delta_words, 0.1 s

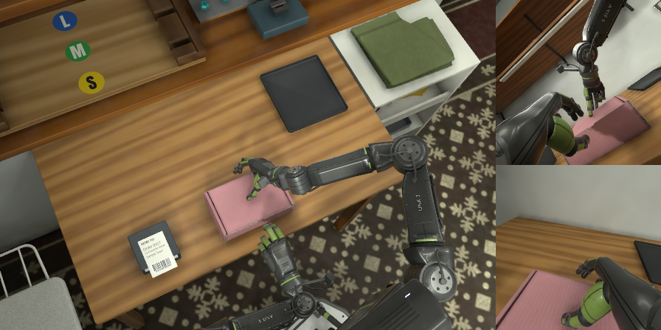R 81 1442 519, -45 86 -23, -37 5 93, 77, tips 16 0 124, 24 92 126, 6 92 125, -10 40 66, -21 39 59. L 155 1424 357, -34 62 70, 27 78 -56, 35, tips 15 -22 124, 24 -72 126, 6 -72 125, -10 -40 66, -21 -39 59. Base. Camera 1526, 6 93 37, 100 -6 0

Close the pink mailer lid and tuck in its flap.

R left 1 up 11 away 2 tipaway 0 open 2t494499500i500500500m500500500r500500500l500500500 L up 2 open 1t500500500i500499500m500500500r500500499l500500500 B500500500
